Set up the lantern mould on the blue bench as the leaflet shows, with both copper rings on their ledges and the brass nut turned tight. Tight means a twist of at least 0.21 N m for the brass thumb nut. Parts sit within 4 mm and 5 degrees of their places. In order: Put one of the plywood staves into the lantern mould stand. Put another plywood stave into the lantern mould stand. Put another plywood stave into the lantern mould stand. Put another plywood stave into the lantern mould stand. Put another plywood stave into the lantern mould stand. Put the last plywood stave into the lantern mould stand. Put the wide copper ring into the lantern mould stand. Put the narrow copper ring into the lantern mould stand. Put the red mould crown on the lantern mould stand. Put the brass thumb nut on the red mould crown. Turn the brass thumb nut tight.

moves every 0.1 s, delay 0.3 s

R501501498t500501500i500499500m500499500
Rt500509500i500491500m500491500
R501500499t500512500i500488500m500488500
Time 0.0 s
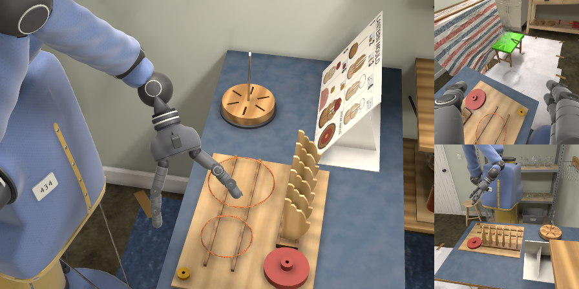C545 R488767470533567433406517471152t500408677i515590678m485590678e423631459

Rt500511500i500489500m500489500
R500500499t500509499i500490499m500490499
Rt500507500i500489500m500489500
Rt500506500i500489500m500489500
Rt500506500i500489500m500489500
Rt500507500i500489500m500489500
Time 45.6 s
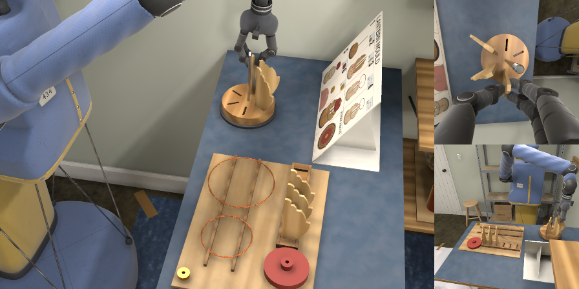C545 R526797636493600501403493524003t500486677i515512678m485511678e467679548

R498474500500501499500t500498500i500502500m500503500e490487503
R499460498501504497500m500503500e485479496
R500450494502507495500t500498501
R500449485505511490500
R501455477508513485500
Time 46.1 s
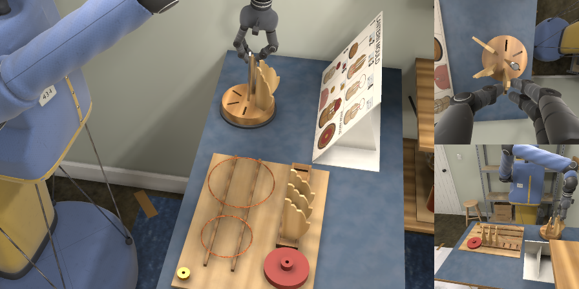C545 R526791636493600500403493525010t500483676i515516678m485515678e464676548

R504464467510514481500e476476429
R505472461512514479500e466472431
R504480457513515477500e467481426
R504488454514516477500e475497424
R507494450515517477500e480507426
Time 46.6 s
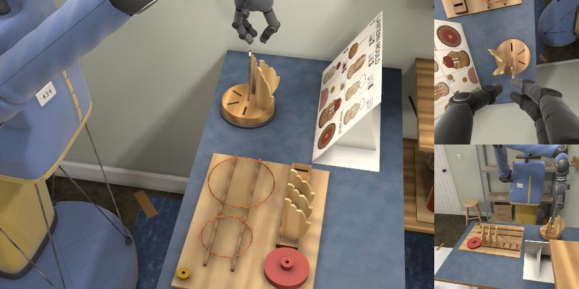C545 R528769627515598510410510543013t500481677i515517678m485517678e454663526

R509500443515519479500e482513430
R510503438515520483500e485517437
R511507437513521491500e488518448
R513510438511521498500e490517458
R514512439509521504500e492517466
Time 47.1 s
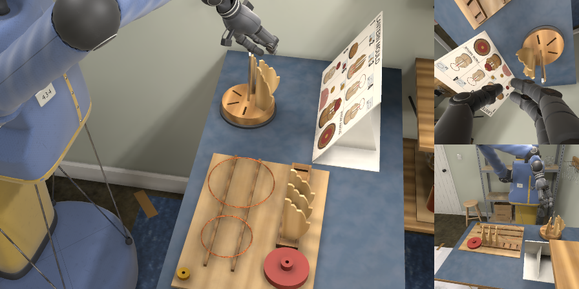C545 R533762601557579521436527572013t500481677i515517678m485517678e440660489

R514512439507521510500e493515472
R514511438505522518500e498512482
R516511438504522526500e505509494
R517510438502521532500e515508507
R517511439501521534500e524509519
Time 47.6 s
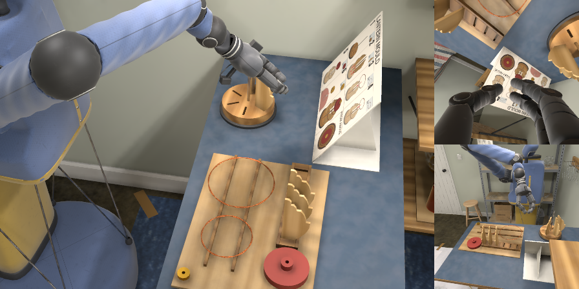C545 R540767568565575512469512594013t500481677i515517678m485517678e434668467

R516512441501520533500e529507530
R515515444501518528500e531507534
R512516452500515520500
R508517464499511512500
R504516480499507506500
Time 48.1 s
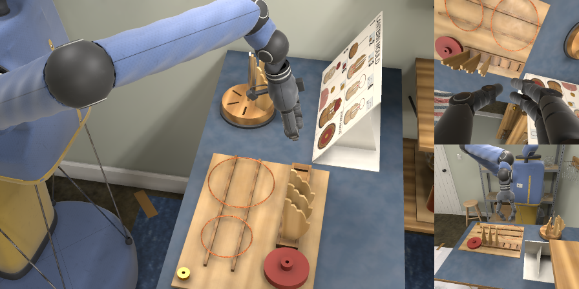C545 R548775534521598501504499600013t500481677i515517678m485517678e441673470

R501512493
R500506501499501500500
R499502502
hold
hold
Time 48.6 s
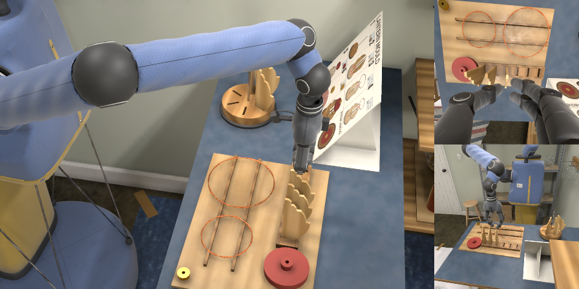C545 R551784517500600500521500598013t500481677i515517678m485517678e449678475

hold
hold
hold
R499498503
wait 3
R500509501
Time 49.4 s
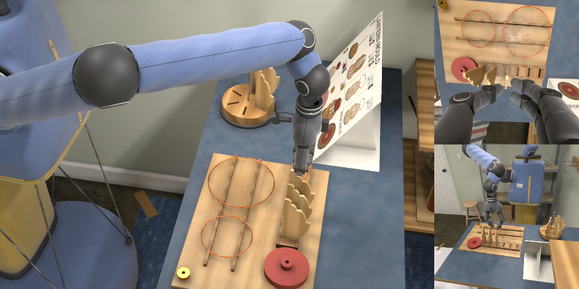C545 R551785517500600499522501598013t500481677i515517678m485517678e449679475

R501520502
R501527503e511515499
R501526504
R500522505500500500500
R499517504
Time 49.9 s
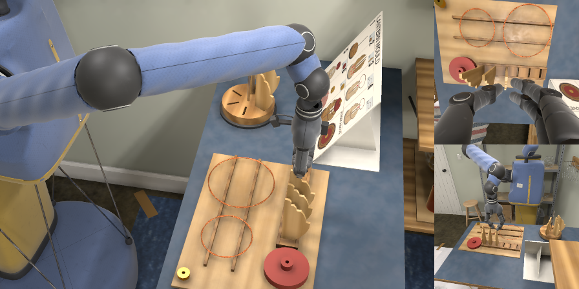C545 R552789518500600499521501598013t500481677i515517678m485517678e451681474

R499508503
hold
hold
hold
Rt500504500i500496500m500496500
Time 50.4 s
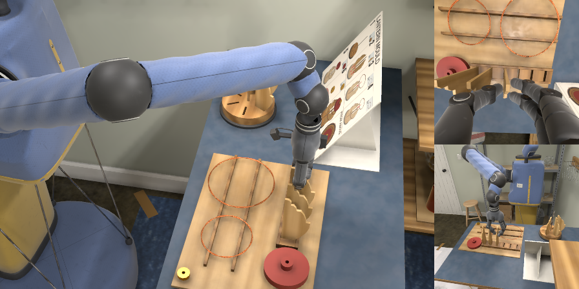C545 R552800519499600499522501598013t500481677i515517678m485517678e454686473

Rt500505500m500495500
R499498501t500505500i500496500m500495500
R499497502t500505500i500495500m500495500
R499495502t500505500m500495500
R499492502t500501500i500499500m500499500
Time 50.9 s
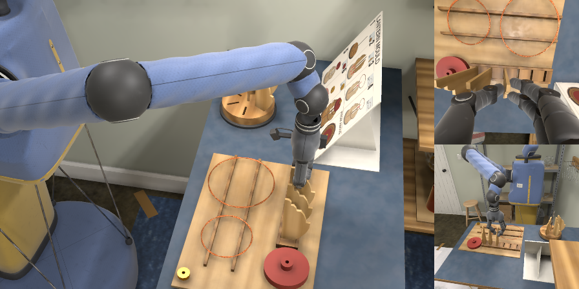C545 R552800519500600499522501598006t500485677i515514678m485514678e454686473

R499487502t500510495i500493497m500492496
R499481503t500520489i500486493m500485492
R499471505500497500500t500526485i500480490m500480490
R497462509500492500500e494480516
R493456520500485500500i500480491m500480491e491473521
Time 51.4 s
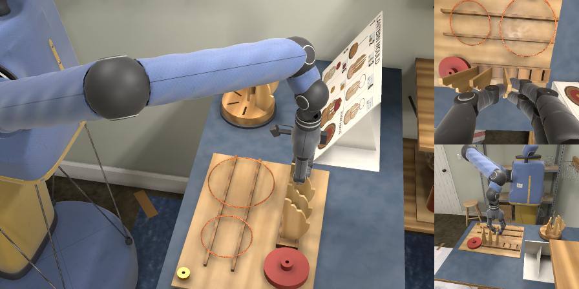C545 R552796519500600499521501598001t500487677i515512678m485511678e453685474

R488455533500480500500e491472524
R484457544501475500500t500524487e491472527
R482461551501472501500e492474530
R480466555501470501500e493476531
R480470558501468501500e493478532
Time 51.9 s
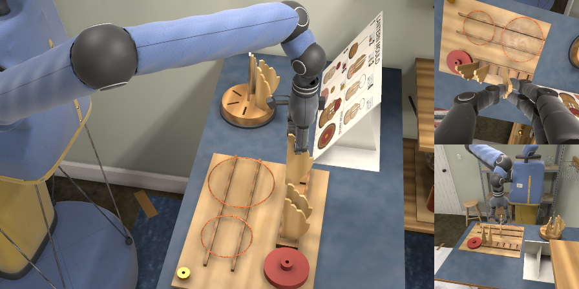C545 R549776529500600500498500600000t500489676i515511678m485511678e448673481

R479472559501466501500e492479534
R478474560501466501500e492480536
R478476560502465501500e492481538
R479478561502464501500
R479480561501464501500
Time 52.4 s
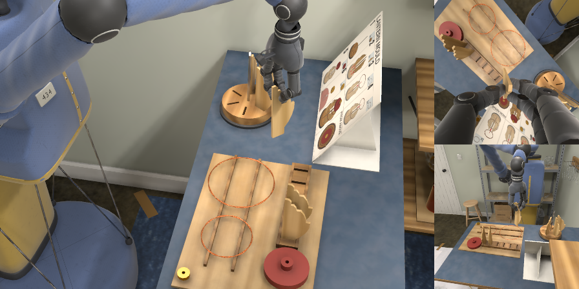C545 R538760558499600501444499583000t500489676i515511678m485511678e443659498

R478482562501464501500
R478486563501464501500
R478491563501464502500
R478498561501466502500e494493545
R479505558501469501500e496496541
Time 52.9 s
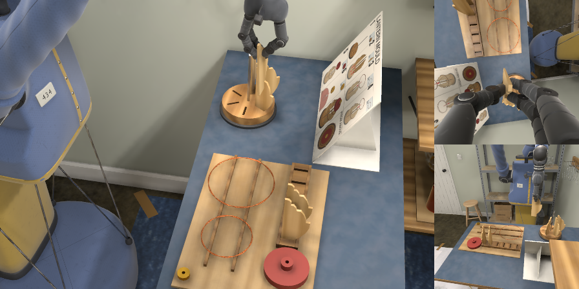C545 R527750590496600500405496531000t500489676i515511678m485511678e437649520

R481514551501472501500
R484521545501474501500
R487531537501476501500
R489539531500477500500
R491548524500477500500
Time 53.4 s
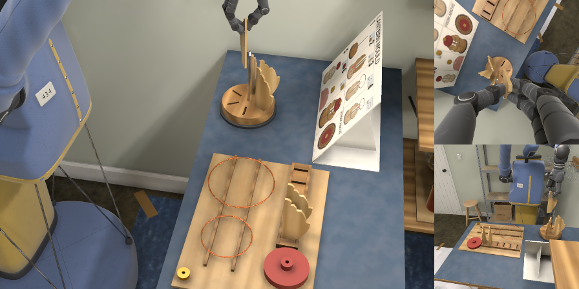C545 R517753619494600497404493474000t500489676i515511678m485511678e434645543

R493553517501478500500e527523508
R496552510501482500500e530525501
R498543504501487500500e528524496
R498530501500493500500e524522494
R498518500500497500500
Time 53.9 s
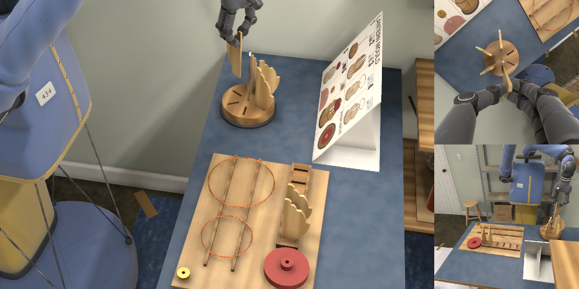C545 R512777633494600494423492437000t500489676i515511677m485511678e441652554

R498508500
hold
hold
hold
R500499500
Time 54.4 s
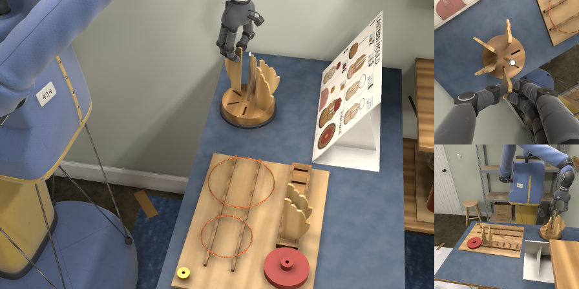C545 R512789633494600494429492430000t500489676i515511677m485511678e450660553

hold
R499499499
R499499499
hold
hold
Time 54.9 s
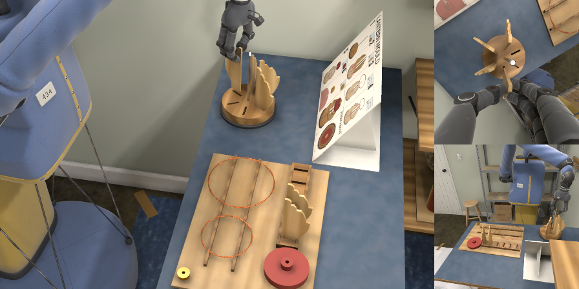C545 R512789633494600494429492430000t500489676i515511677m485511678e450660553

R500502500500499499500
R501504499499498499500
R501503499
R500501500500499500500
hold
hold
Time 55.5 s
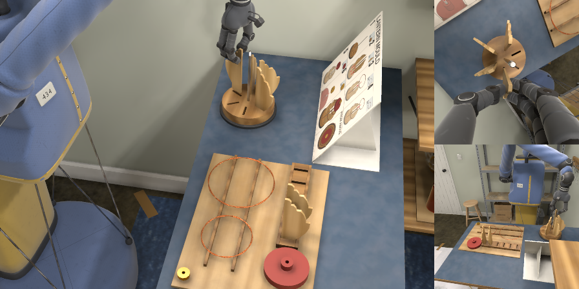C545 R513790633495600493430492429000t500489676i515511677m485511678e450660553

hold
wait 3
R498499501
hold
hold
hold
